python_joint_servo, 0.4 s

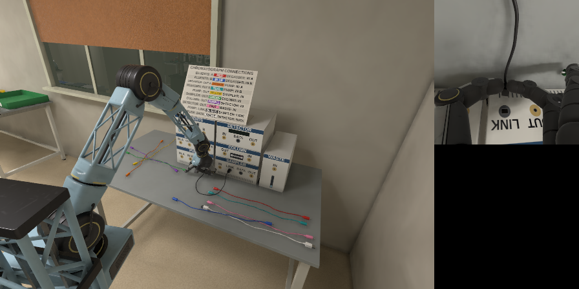R joints 21 34 -5 108 36 21 -135, 737 -266 29, 38 1 -92, 20 98 9, 3, tips 0 -17 158, 30 108 170, 0 10 160, -30 107 170. Torso joints 395. Base. Camera -340 -492 774, 88 13 -45, 16 -99 4
arm.servo_j([0.374, 0.597, -0.082, 1.890, 0.633, 0.364, -2.353])
arm.gripper.move(0.003)
arm.move_thumb(0.000, -0.017, 0.158)
arm.move_index(0.030, 0.108, 0.170)
arm.move_middle(0.000, 0.010, 0.160)
arm.move_ring(-0.030, 0.107, 0.170)
torso.move(0.395)
base.move(0.000, 0.000, 0.000)

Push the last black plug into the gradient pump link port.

arm.servo_j([0.340, 0.570, -0.126, 1.885, 0.631, 0.403, -2.340])
arm.gripper.move(0.000)
arm.move_thumb(0.000, -0.008, 0.153)
arm.move_index(0.030, 0.105, 0.172)
arm.move_middle(0.000, -0.003, 0.153)
arm.move_ring(-0.030, 0.100, 0.174)
